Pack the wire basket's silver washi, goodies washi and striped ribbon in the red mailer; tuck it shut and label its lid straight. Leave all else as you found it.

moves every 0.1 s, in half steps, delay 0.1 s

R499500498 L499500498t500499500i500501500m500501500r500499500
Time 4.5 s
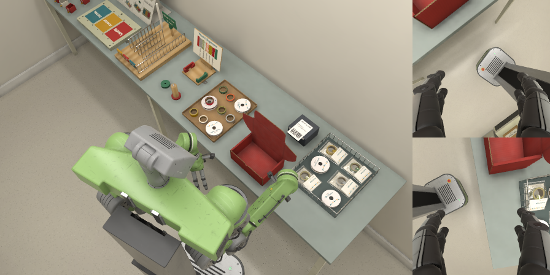C558 R546898410492599515584499555126t518426647i518574647m482574647r482426647e494858354 L463896441513599489507488401126t518574647i518426647m482426647r482574647e403862398

R510500497499498496500t500506500i500494500m500494500r500506500 L498500514507504502500t500494500i500506500m500506500r500494500
R526500494496496488500t500512500i500489500m500489500r500511500 L496502537515508506500t500488500i500512500m500512500r500488500
R536498494495496484500t500508501i500496501m500496501r500504501 L496502549521510507500t500489500i500511500m500511500r500489500
R535498495496496485500t500510502i500484503m500484503r500516503 L494500551521510507500t500491500i500511500m500511500r500489500
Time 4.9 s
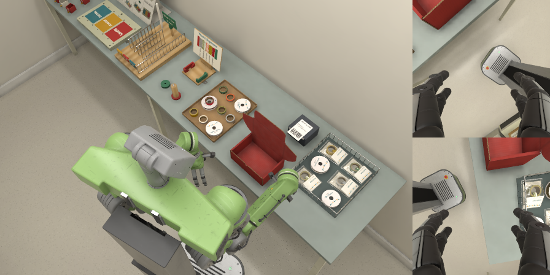C558 R551898409498599512582494557113t518436647i518565647m482565647r482435647e496858354 L462896448509600498502498400110t518563647i518437647m482437647r482563647e405863400

R533498494494496487500t500497499i500499499m500499499r500501499 L495498548519510508500t500494500i500511500m500511500r500489500
R531498493494496487500t500499498i500500498m500500498r500500498 L496498547519510508500t500495500i500511500m500511500r500489500
R532494495496496485500t500499499i500503498m500503498r500497498 L498498545521510507500t500495500i500511500m500511500r500489500
R531494493495496484500t500512502i500484502m500484502r500516502 L496494547521510507500t500493500i500511500m500511500r500489500
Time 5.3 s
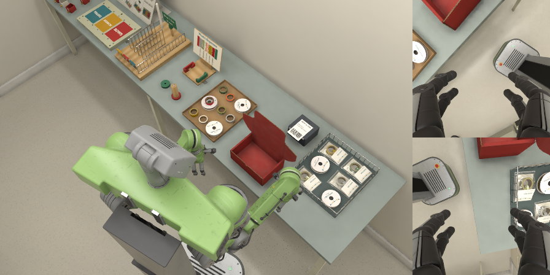C558 R558897408507599509580489559109t518436647i518562647m482562647r482438647e497859356 L462896458505599510495510401091t518556647i518449647m482449647r482551647e407863402

R532494492495496484500t500527501i500460499m500460499r500540499 L497492544519510508500t500492500i500511500m500511500r500489500
R533492494496494485500t500498499i500503499m500503499r500497499 L497490544519510508500t500492500i500511500m500511500r500489500
R532492495494494487500 L498490545519512508500t500491500i500512500m500512500r500488500
R532492495493496485500 L499488544519512508500t500491500i500511500m500511500r500489500
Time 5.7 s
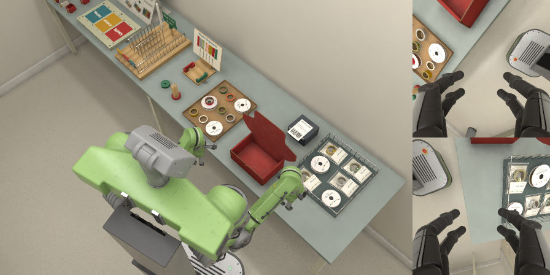C558 R567896407518598505575482563093t518443647i518552648m482552648r482448648e499859357 L461894470500597525485525404065t518545647i518464647m482464647r482536647e410864405

R533490496495496484500 L499486544519510508500t500491500i500505500m500505500r500495500
R532488495496496485500t500499500 L498486542519510508500t500489500i500504500m500504500r500496500
R531488493496494485500 L500484541519510508500t500496499i500508498m500508498r500492498
R532488495494494487500 L503480542519510508500t500484496i500526492m500526492r500475492
